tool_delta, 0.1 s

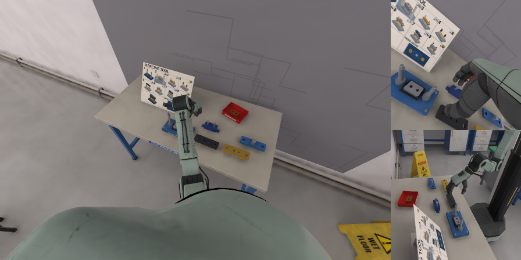R -23 707 606, 0 100 1, 43 -1 90, 67, tips 19 13 148, 31 99 150, 8 99 150, -13 48 80. Base. Camera 1713, 0 81 59, 100 0 0

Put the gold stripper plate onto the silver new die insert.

R449499498501499500501t500500500i500500500m500500500r500500500
